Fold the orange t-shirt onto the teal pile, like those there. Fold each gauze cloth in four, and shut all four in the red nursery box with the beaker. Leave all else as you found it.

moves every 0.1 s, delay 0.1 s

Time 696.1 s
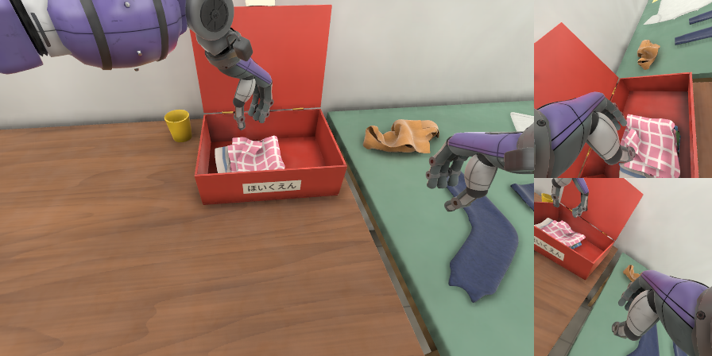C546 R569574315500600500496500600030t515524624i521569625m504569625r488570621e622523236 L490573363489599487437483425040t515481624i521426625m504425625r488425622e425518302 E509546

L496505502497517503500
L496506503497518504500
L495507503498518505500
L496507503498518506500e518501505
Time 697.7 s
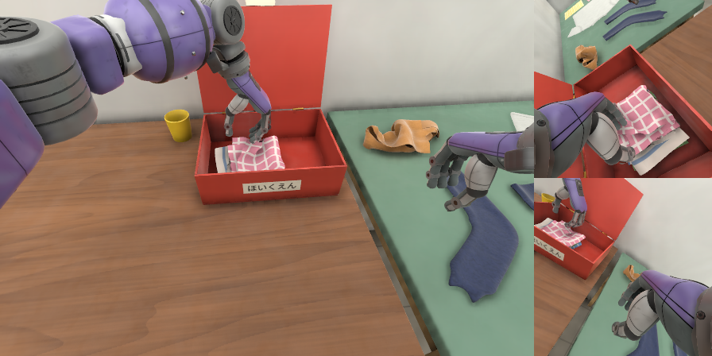C546 R569574315500600500496500600030t515524624i521569625m504569625r488570621e622523236 L484585367463593494408462486040t515481624i521426625m504425625r488425622e443527307 E509546

L500507500
L500507500
L500508500
L500507500
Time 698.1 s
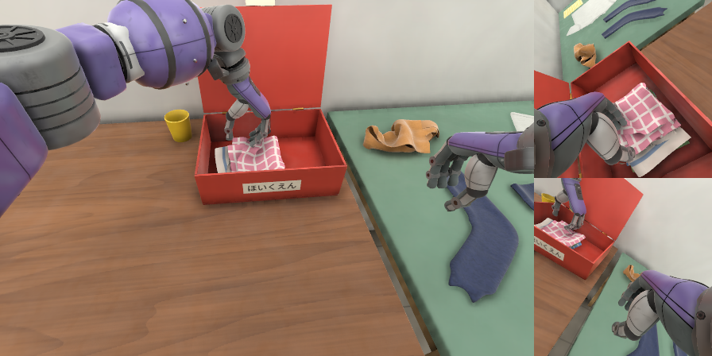C546 R569574315500600500496500600030t515524624i521569625m504569625r488570621e622523236 L484588367463593494408462486040t515481624i521426625m504425625r488425622e443529307 E509546

L500507500
L500507500
L500506500
L500504500
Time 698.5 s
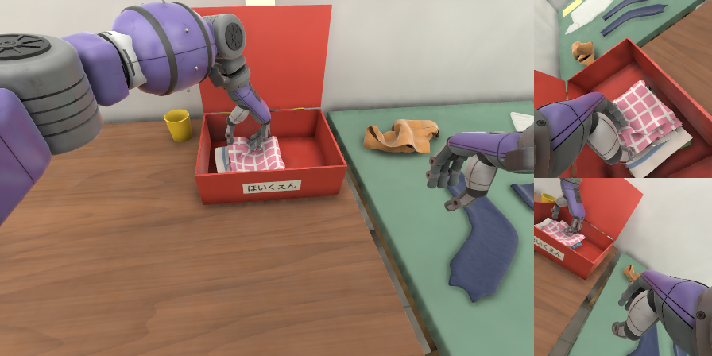C546 R569574315500600500496500600030t515524624i521569625m504569625r488570621e622523236 L484591367463593494408462486040t515481624i521426625m504425625r488425622e443530307 E509546

hold
hold
hold
L498500500
L496500499
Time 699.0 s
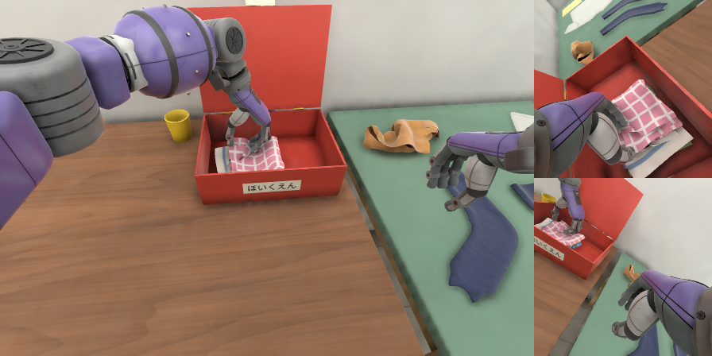C546 R569574315500600500496500600030t515524624i521569625m504569625r488570621e622523236 L484592367463593494408462486040t515481624i521426625m504425625r488425622e443531307 E509546

L493500499
L491500499
L490500499
L491501498
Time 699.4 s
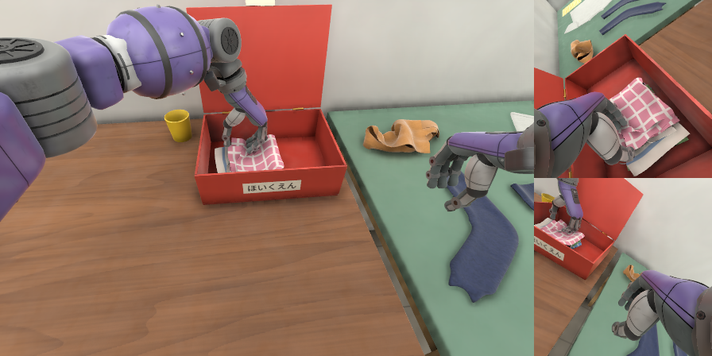C546 R569574315500600500496500600030t515524624i521569625m504569625r488570621e622523236 L482592366463593494408462486040t515481624i521426625m504425625r488425622e440531306 E509546

L492501498
L492500499
L493500499
L493500499e494496499
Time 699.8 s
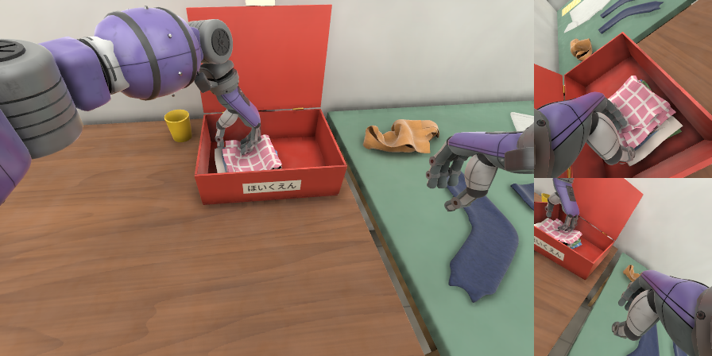C546 R569574315500600500496500600030t515524624i521569625m504569625r488570621e622523236 L479592366463593494408462486040t515481624i521426625m504425625r488425622e437531306 E509546

L494500499
L495500499
L495500499
L496500500
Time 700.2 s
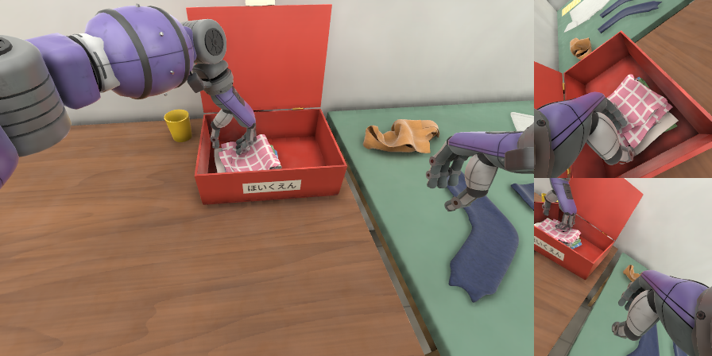C546 R569574315500600500496500600030t515524624i521569625m504569625r488570621e622523236 L476592365463593494408462486040t515481624i521426625m504425625r488425622e434530305 E509546

L497500500
hold
L499498500
L500497500
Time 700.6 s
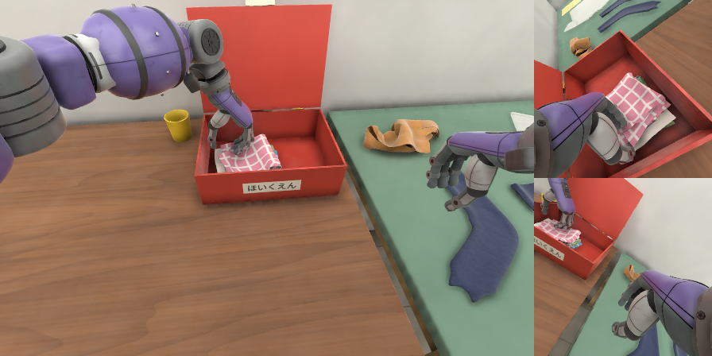C546 R569574315500600500496500600030t515524624i521569625m504569625r488570621e622523236 L475592365463593494408462486040t515481624i521426625m504425625r488425622e433530305 E509546

L500494500500500499500
L500492500
L500489500500500499500
L500488500500500499500
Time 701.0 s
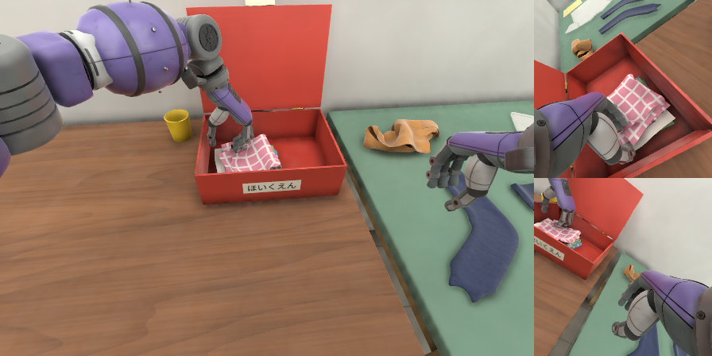C546 R569574315500600500496500600030t515524624i521569625m504569625r488570621e622523236 L474591365464593494408463486040t515481624i521426625m504425625r488425622e433529305 E509546

L500488500500500498500
L500488499501500498500
L500488499501499497500
L499487499501498497500
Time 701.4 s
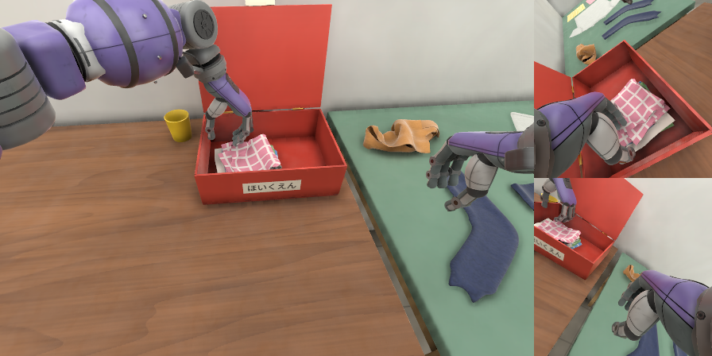C546 R569574315500600500496500600030t515524624i521569625m504569625r488570621e622523236 L475586365466594494407465486040t515481624i521426625m504425625r488425622e431527304 E509546

L500487499501498495500
L501487498501497494500
L501486497501496492500
L501484496502495491500e481494493
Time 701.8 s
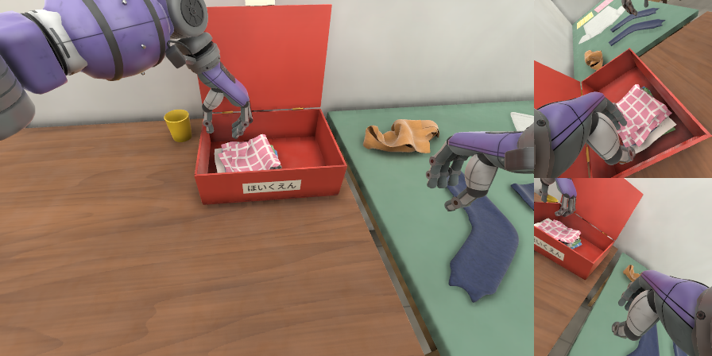C546 R569574315500600500496500600030t515524624i521569625m504569625r488570621e622523236 L475580365471596495406471483040t515481624i521426625m504425625r488425622e427526303 E509546

L501483495502494490500
L501484495502494490500
L501487496501495491500
L501491497501497494500
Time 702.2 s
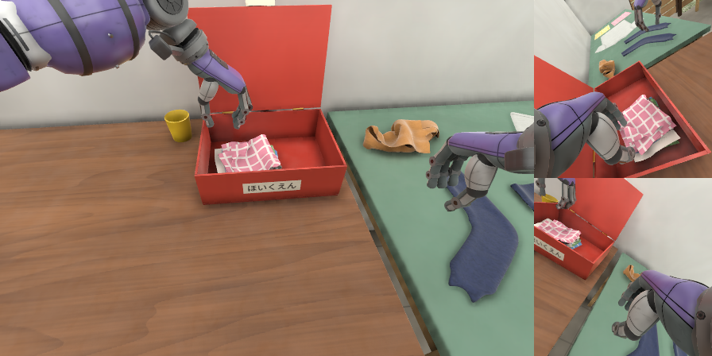C546 R569574315500600500496500600030t515524624i521569625m504569625r488570621e622523236 L476574363484599496405484475040t515481624i521426625m504425625r488425622e419524300 E509546

L501495499
L500499500500499499500
L500500500
hold
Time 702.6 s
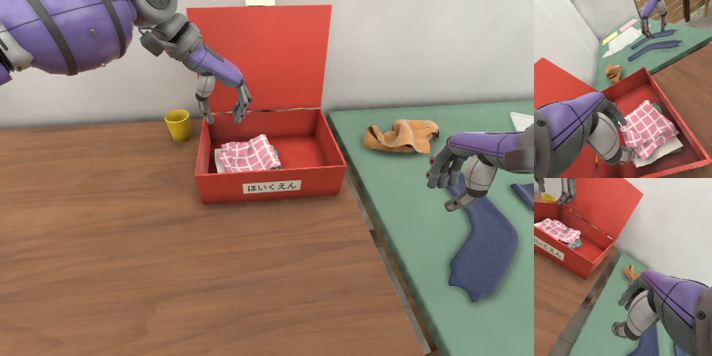C546 R569574315500600500496500600030t515524624i521569625m504569625r488570621e622523236 L477571362491600497405491471040t515481624i521426625m504425625r488425622e416524298 E509546

Lt500503500i500496500m500497500r500497500
L500500500500498499500t500509500i500491500m500491500r500491500
L500500499501495499500t500514500i500486500m500486500r500486500
L501500499501490499500t500517500i500483500m500483500r500483500
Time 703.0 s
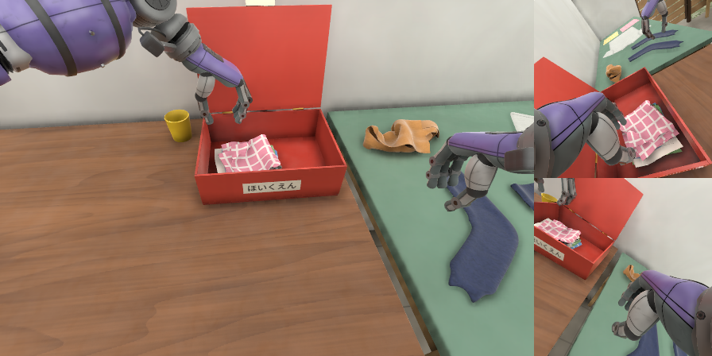C546 R569574315500600500496500600030t515524624i521569625m504569625r488570621e622523236 L477571362492600497405491470046t515484624i521422625m504422625r488422622e416524298 E509546

L501500498501487498500t500517500i500484500m500484500r500485500
L501501498501486498500t500511500m500490500r500490500
L501502498502485498500
L502502498502486498500e491493494
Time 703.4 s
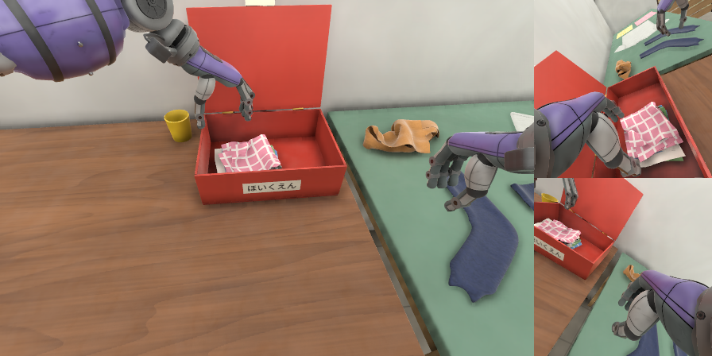C546 R569574315500600500496500600030t515524624i521569625m504569625r488570621e622523236 L477571361494600497410494456082t515502624i521404625m504404625r488404622e412524296 E509546

L501502498501486498500
L501501499501485498500
L501502499501485498500
L502502498501486498500
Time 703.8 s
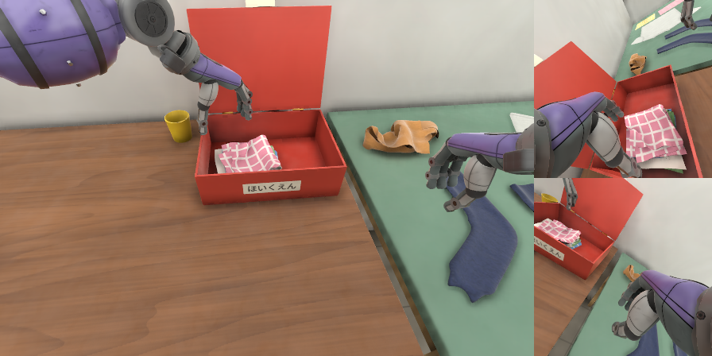C546 R569575315500600500496500600030t515524624i521569625m504569625r488570621e622523236 L478572361498600499423497436088t515505624i521402625m504402625r488401622e408522294 E509546

L502503498501486499500
L501503498500485499500
L501502499500485499500
L502503499500485500500
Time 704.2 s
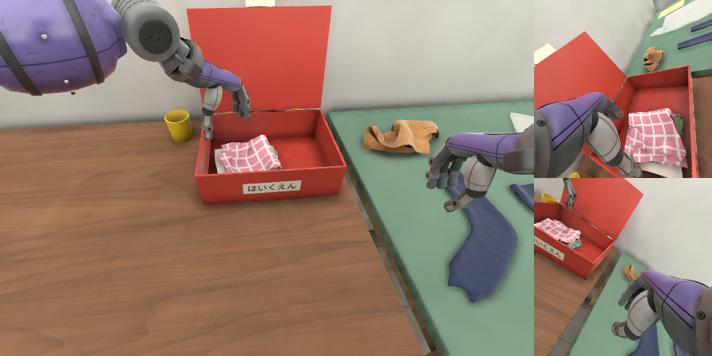C546 R569575315500600500496500600030t515524624i521569625m504569625r488570621e622523236 L478573360500600500438500422088t515505624i521402625m504402625r488401622e407521292 E509546

L503504498500484500500
L503505498500483500500e505494502
L502506498500482500500
L503507498500481500500
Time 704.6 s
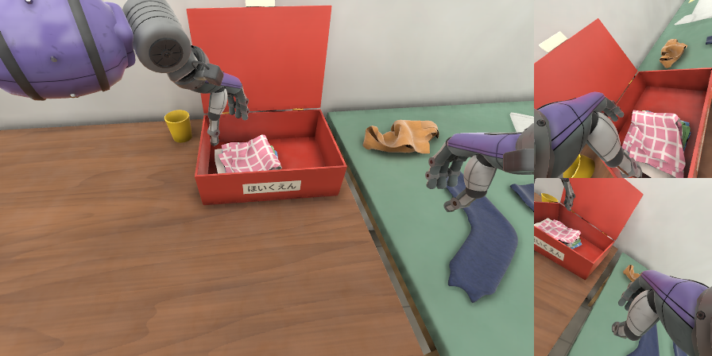C546 R569575315500600500496500600030t515524624i521569625m504569625r488570621e622523236 L479575359500600500457500410088t515505624i521402625m504402625r488401622e408519293 E509546

L503507498500481500500
L503509498500481500500
L502509498500482500500
L502510498500483500500
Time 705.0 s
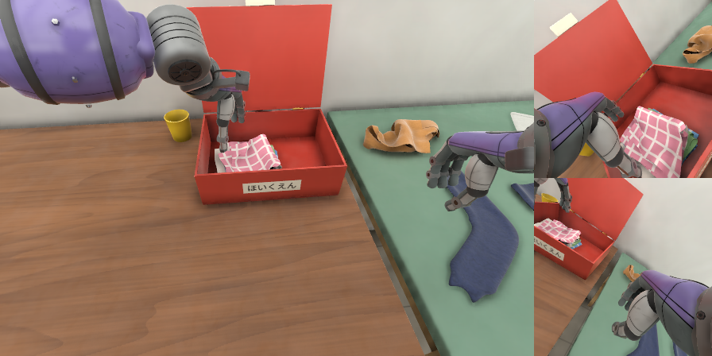C546 R569574315500600500496500600030t515524624i521569625m504569625r488570621e622523236 L480577359500600500483500401088t515505624i521402625m504402625r488401622e412519295 E509546

L503510498500485500500
L502510499500488500500e511500506
L501510499500491500500
L500509500500494501500
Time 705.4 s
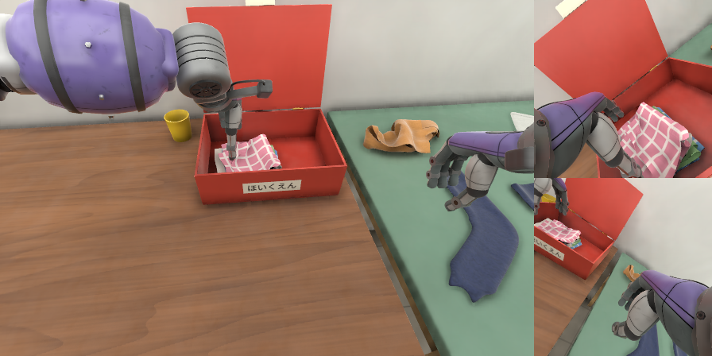C546 R569574315500600500496500600030t515524624i521569625m504569625r488570621e622523236 L481581358500600500505500400088t515505624i521402625m504402625r488401622e416520298 E509546

L501510499
L501510500500499500500
L500511500
L500511500
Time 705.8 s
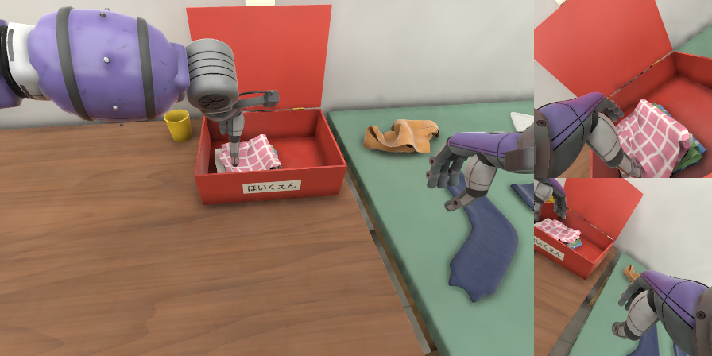C546 R569574315500600500496500600030t515524624i521569625m504569625r488570621e622523236 L482586358500600500510500401088t515505624i521402625m504402625r488401622e418521299 E509546

L500512500
L500511500
L500512500
L500511500
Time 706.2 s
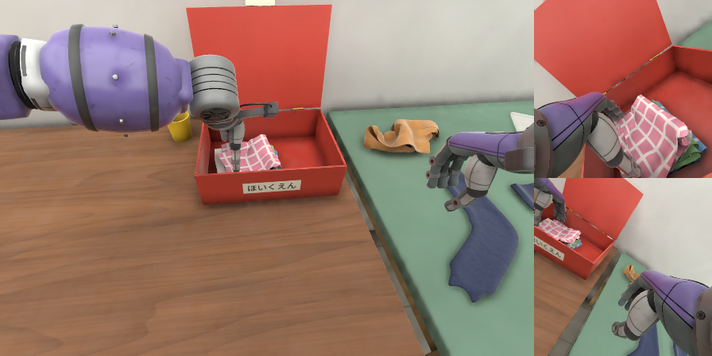C546 R569574315500600500496500600030t515524624i521569625m504569625r488570621e622523236 L482590358500600500511500401088t515505624i521402625m504402625r488401622e418524299 E509546

L500511500
L500510500
L500510500
L500508500
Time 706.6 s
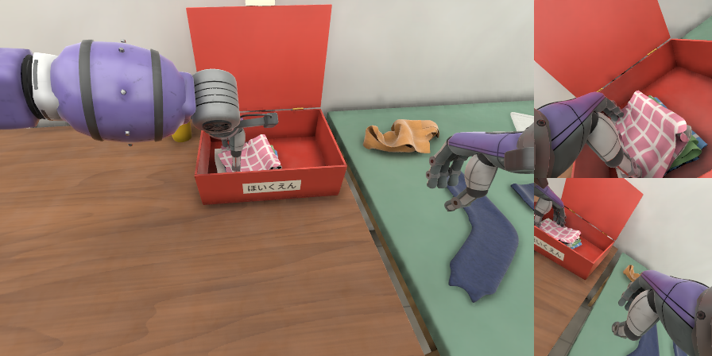C546 R569574315500600500496500600030t515524624i521569625m504569625r488570621e622523236 L482594358500600500511500401088t515505624i521402625m504402625r488401622e419526300 E509546

L500507500e502500501
L500507500
L500506500
L500506500
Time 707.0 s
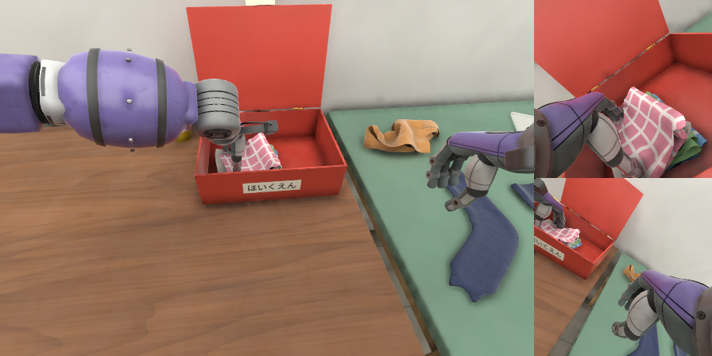C546 R569574315500600500496500600030t515524624i521569625m504569625r488570621e622523236 L482597358500600500510500401088t515505624i521402625m504402625r488401622e419527300 E509546

L500506500
L500506500
L500507500
L499507500t501499500
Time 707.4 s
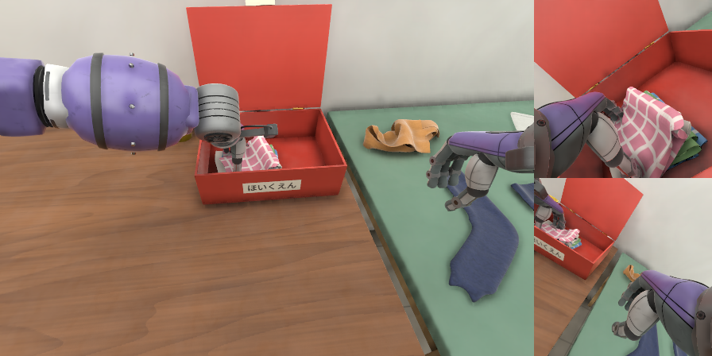C546 R569574315500600500496500600030t515524624i521569625m504569625r488570621e622523236 L482599358500600501510501401089t514505624i521402625m504402625r488401622e419528300 E509546

hold
L499506499t502498501
Lm500500501
Lt503498501
Lt503498501
hold
Lt503498501i500501501
L499505500
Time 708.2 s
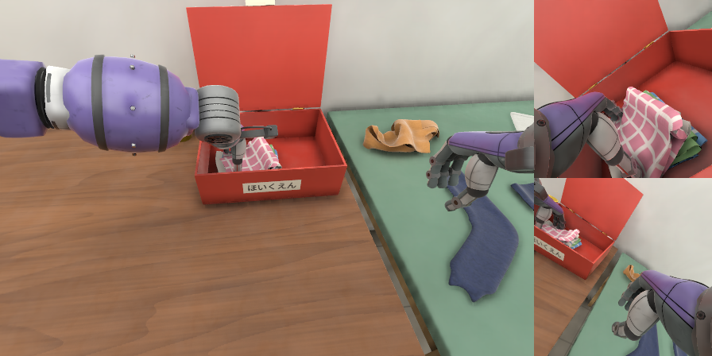C546 R569574315500600500496500600030t515524624i521569625m504569625r488570621e622523236 L482599358500600501510501401089t514505625i521401625m504401626r488401622e420528300 E509546

L499504500
L499501499t501496501i500502500r500505500
L499498499t501492502i500505501m500502500
L500494500t501487502i500507501m500504500
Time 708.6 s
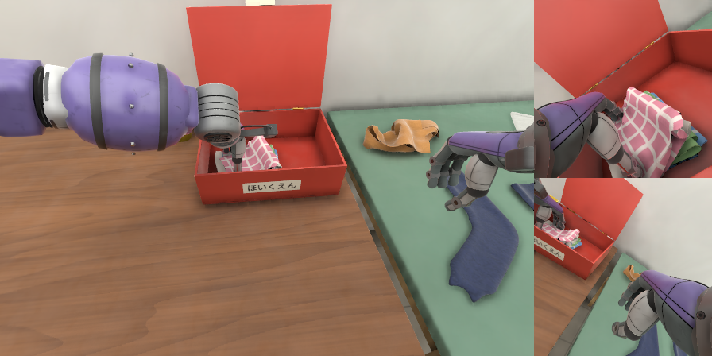C546 R569574315500600500496500600030t515524624i521569625m504569625r488570621e622523236 L482599358500600501510501401088t515505625i521402626m504402626r488402622e419528300 E509546

L500491500i500507501
L500489500
L500487500r500501500
L501484500t500502499i500499499r500502500
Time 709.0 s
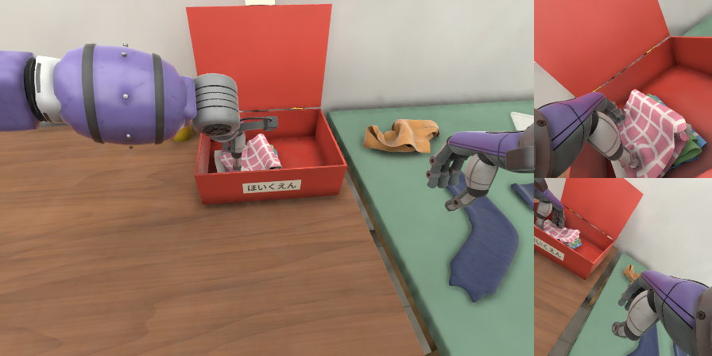C546 R569574315500600500496500600030t515524624i521569625m504569625r488570621e622523236 L482595358500600500510500401070t516493627i521410627m504405626r488406622e419526300 E509546

L502482500t499505499i500498499m500499500e500487499
L503482501t499512498i500492499m500496500r500494500
L504484501
L505488501
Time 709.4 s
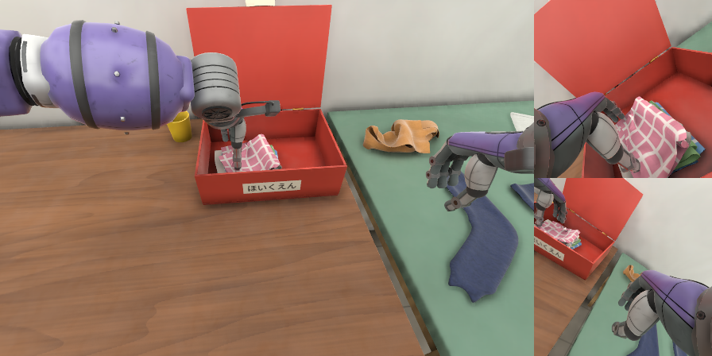C546 R569574315500600500496500600030t515524624i521569625m504569625r488570621e622523236 L482589358500600500510500401077t515497626i521407626m504404626r488407622e419522300 E509546

L507493501
L512496501
L518498502
L522499502
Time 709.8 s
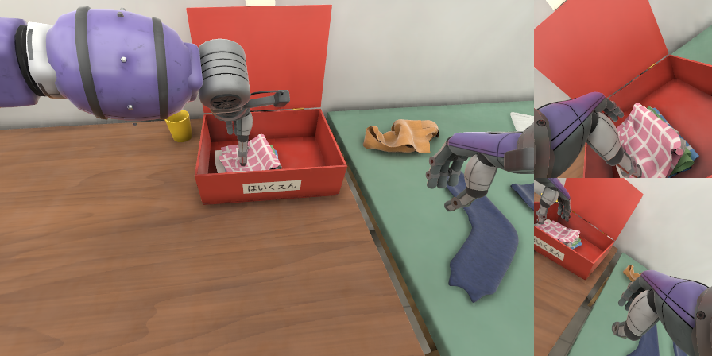C546 R569574315500600500496500600030t515524624i521569625m504569625r488570621e622523236 L486585358500600500510500401087t515504625i521402626m504402626r488401622e421521300 E509546

L523499503
L521499502
L518499502
L513502501
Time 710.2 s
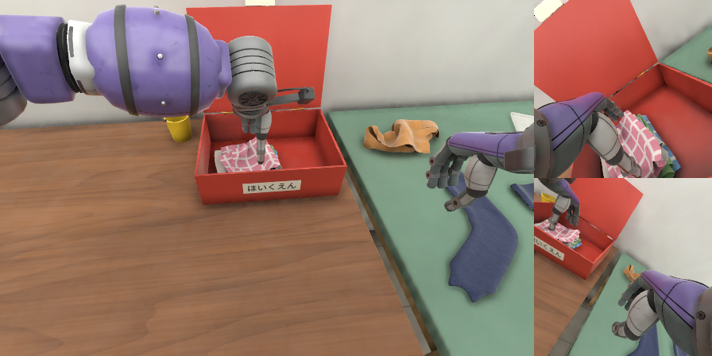C546 R569574315500600500496500600030t515524624i521569625m504569625r488570621e622523236 L495585359500600500510500401087t515504625i521402626m504402626r488401622e429522303 E509546

L508506501e508500502
L505511501
L504514501
L503516500
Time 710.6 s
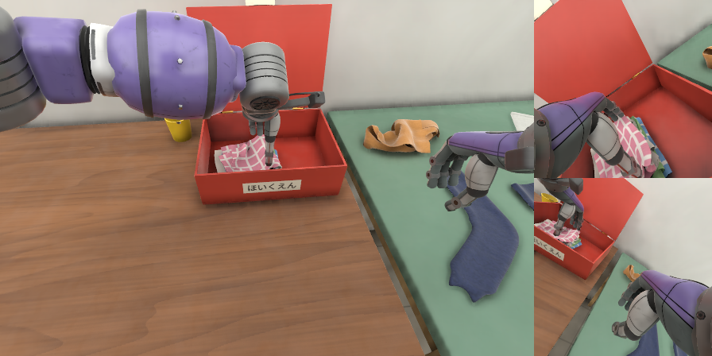C546 R569574315500600500496500600030t515524624i521569625m504569625r488570621e622523236 L499587360500600500511500401087t515504625i521402626m504402626r488401622e433522305 E509546

L501515500
L501512500
L501512500
L501511500
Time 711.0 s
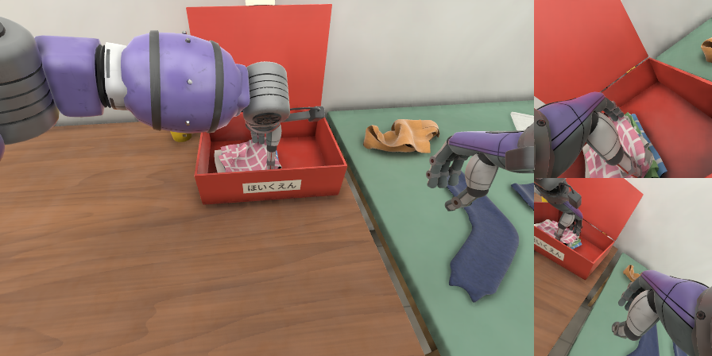C546 R569574315500600500496500600030t515524624i521569625m504569625r488570621e622523236 L499593360500600500511500401087t515504625i521402626m504402626r488401622e435526305 E509546

L500510500
L500509500
L500508500
L500507500
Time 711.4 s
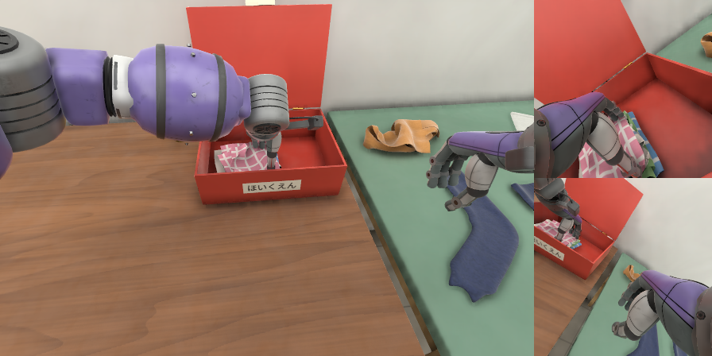C546 R569574315500600500496500600030t515524624i521569625m504569625r488570621e622523236 L500597360500600500510500401088t515504625i521402626m504401626r488401622e435528305 E509546

L500507500
L500508500m500501500e501501500
L499508500e501500500
L499507500t501500499
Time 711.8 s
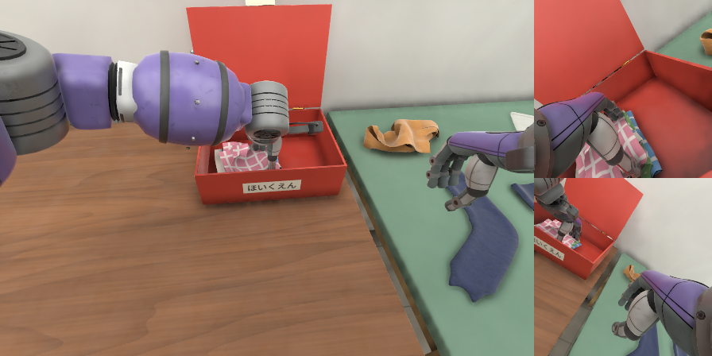C546 R569574315500600500496500600030t515524624i521569625m504569625r488570621e622523236 L500599360500600501510501401088t514505625i521402626m504401625r488401622e436529306 E509546

Lt501500499m500501500
L499506499
L499506499i500499499m499501500
hold
